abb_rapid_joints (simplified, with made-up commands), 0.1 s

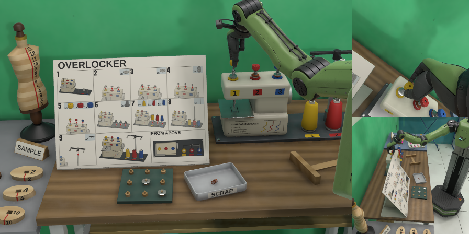R joints 57 30 61 -88 28, 657 -493 261, 0 0 -100, 66 -75 0, 10, tips 15 29 125, 15 63 125, 7 45 63, -10 42 56. Torso joints 770. Base. Camera -72 757 856, 54 -69 -48, -80 -60 -3
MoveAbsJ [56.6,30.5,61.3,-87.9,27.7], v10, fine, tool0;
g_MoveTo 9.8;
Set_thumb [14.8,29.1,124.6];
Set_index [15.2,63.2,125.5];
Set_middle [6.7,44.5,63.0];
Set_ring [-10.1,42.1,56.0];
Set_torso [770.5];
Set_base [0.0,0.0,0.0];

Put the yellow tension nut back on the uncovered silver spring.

MoveAbsJ [55.9,30.3,60.9,-86.9,28.1], v40, fine, tool0;
g_MoveTo 0.0;
Set_thumb [15.9,42.1,121.4];
Set_index [17.2,50.4,121.6];
Set_middle [6.6,44.1,63.3];
Set_ring [-10.1,41.7,56.3];
Set_base [-0.3,0.0,0.0];
